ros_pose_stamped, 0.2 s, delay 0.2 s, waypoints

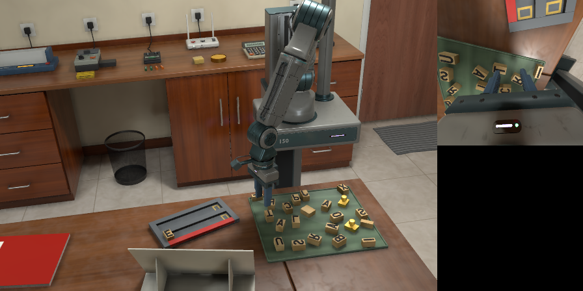R 445 -196 69, 1 0 -100, -95 -33 -1, 44. Base. Camera 1616 -417 928, -87 7 -49, 11 99 -5
pose: {position: {x: 0.4452, y: -0.1963, z: 0.0692}, orientation: {x: -0.814, y: 0.581, z: -0.001, w: 0.003}}
gripper: {position: 0.0438}
base: {forward: 0.0000, left: 0.0000, turn_left: 0.000}

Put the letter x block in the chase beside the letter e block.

pose: {position: {x: 0.4173, y: -0.0826, z: 0.0692}, orientation: {x: -0.829, y: 0.559, z: 0.003, w: 0.000}}
base: {forward: -0.0008, left: 0.0000, turn_left: 0.000}
